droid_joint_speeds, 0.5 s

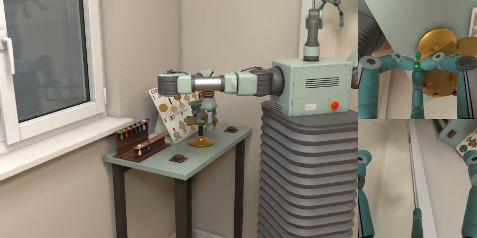R joints 2 146 75 101 -79 131 155, 206 -160 616, 42 0 -91, 65 70 30, 142, tips 0 -82 147, 71 41 147, -71 41 147. L joints 93 83 -97 142 -132 98 89, 328 352 129, 18 -1 -98, 52 85 9, 10, tips 0 13 131, 11 -6 132, -12 -6 132. Torso joints 396. Base. Camera -1546 959 729, 93 -23 -28, -25 -97 -2

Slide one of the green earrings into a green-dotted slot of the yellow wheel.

[0.00, 0.00, 0.00, 0.00, 0.00, 0.00, 0.00, 0.00, 0.000, 0.000, 0.000, 0.000, 0.000, 0.000, 0.000, 0.000, 0.000, -0.02, -0.09, 0.01, -0.12, 0.01, -0.03, -0.02, 1.00, 0.000, 0.000, 0.000, 0.000, 0.000, 0.000, 0.000, 0.000, 0.000, 0.000, 0.000, 0.000, 0.000]
